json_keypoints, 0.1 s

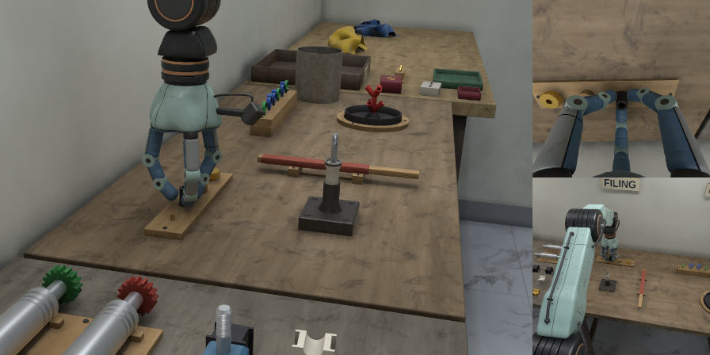R 578 -243 829, 0 1 -100, 82 58 1, 19, tips 0 -16 146, 16 9 147, -16 10 146. Camera 643 634 1168, -18 -92 -34, -98 18 4
{"arm": {"points": [577.9, -244.0, 949.5, 561.9, -254.3, 829.3, 594.0, -231.6, 829.6], "thumb": [0.0, -16.0, 146.5], "index": [15.9, 9.1, 146.6], "middle": [-16.1, 9.6, 146.4]}}

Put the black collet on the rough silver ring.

{"arm": {"points": [577.8, -244.1, 949.7, 565.3, -252.0, 829.6, 590.7, -234.0, 829.8], "thumb": [0.0, -11.0, 146.5], "index": [11.9, 7.1, 146.6], "middle": [-12.1, 7.6, 146.4]}}
